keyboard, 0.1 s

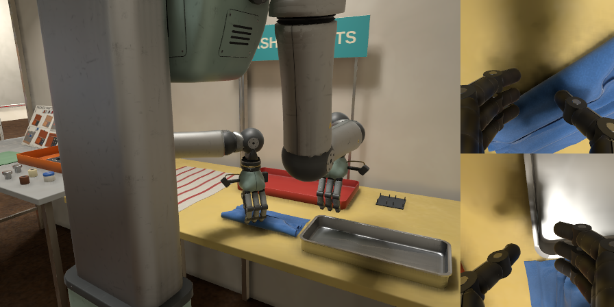R 299 392 933, 1 100 0, -54 1 -84, 37, tips 0 -28 145, 23 26 146, 0 26 146, -23 26 146. L 55 436 960, -1 100 -1, -30 0 95, 38, tips 0 29 145, 23 -26 147, 0 -27 146, -23 -27 147. Base. Camera 1281, -1 24 97, 100 2 0

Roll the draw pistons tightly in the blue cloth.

-
